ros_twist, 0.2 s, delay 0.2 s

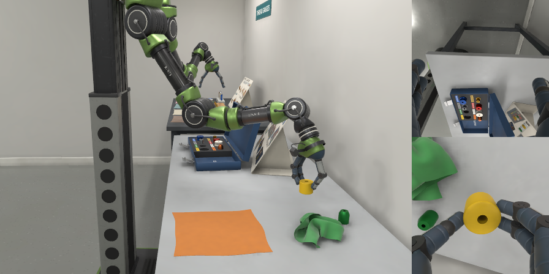R 631 -482 928, -2 4 -100, -59 81 4, 36, tips 0 -26 145, 12 28 147, -12 26 146. L 328 721 1112, 0 -20 -98, 100 0 0, 126, tips 0 75 145, 12 -74 147, -12 -74 147. Base. Camera 311 -1591 1351, -1 97 -24, 100 1 1

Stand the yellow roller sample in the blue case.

right_twist: {linear: {x: -0.129, y: 0.160, z: 0.003}, angular: {x: -0.02, y: -0.02, z: 0.30}}
right_gripper: {position: 0.021}
right_thumb: {thumb_x: 0.000, thumb_y: 0.000, thumb_z: 0.000}
right_index: {index_x: 0.000, index_y: 0.000, index_z: 0.000}
right_middle: {middle_x: 0.000, middle_y: 0.000, middle_z: 0.000}
left_twist: {linear: {x: 0.000, y: 0.000, z: 0.000}, angular: {x: 0.00, y: 0.00, z: 0.00}}
left_gripper: {position: 0.126}
left_thumb: {thumb_x: 0.000, thumb_y: 0.000, thumb_z: 0.000}
left_index: {index_x: 0.000, index_y: 0.000, index_z: 0.000}
left_middle: {middle_x: 0.000, middle_y: 0.000, middle_z: 0.000}
cmd_vel: {linear: {x: 0.000, y: 0.000}, angular: {z: 0.00}}
